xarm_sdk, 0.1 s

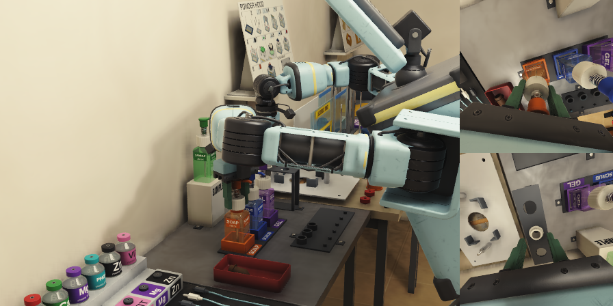R 573 -299 955, -1 1 -100, 1 100 1, 42. L 532 43 917, 0 -2 -100, -50 -86 1, 43. Base. Camera -62 1424 1491, 39 -88 -28, -92 -40 -2
right.set_servo_cartesian([572.6, -299.3, 954.8, 179.7, -0.4, 179.7])
right.set_gripper_position(327)
left.set_servo_cartesian([531.7, 42.9, 917.1, 179.2, -0.4, -30.2])
left.set_gripper_position(332)
base.move(0.0, 0.0, 0.0)

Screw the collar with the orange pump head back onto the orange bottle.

right.set_servo_cartesian([572.7, -299.0, 954.7, 179.8, -0.4, 179.7])
left.set_servo_cartesian([531.7, 42.8, 916.1, 179.7, -0.4, -46.2])
left.set_gripper_position(448)
base.move(0.1, 0.1, 0.0)
